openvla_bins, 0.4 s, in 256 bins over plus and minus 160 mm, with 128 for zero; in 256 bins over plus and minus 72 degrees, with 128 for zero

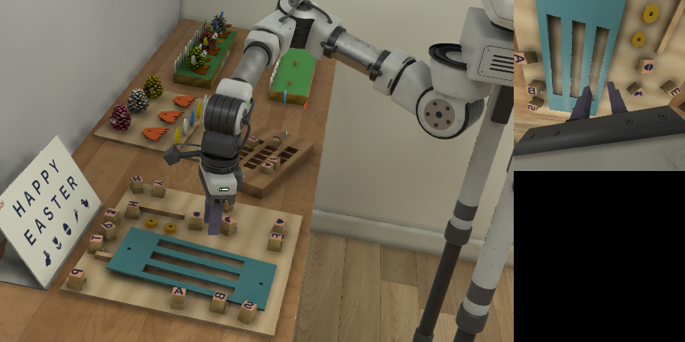R -84 96 1419, -13 87 48, -24 -50 83, 30. Base. Camera 1661, 13 -87 -48

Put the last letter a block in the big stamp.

104 165 55 126 145 136 69 128 128 128
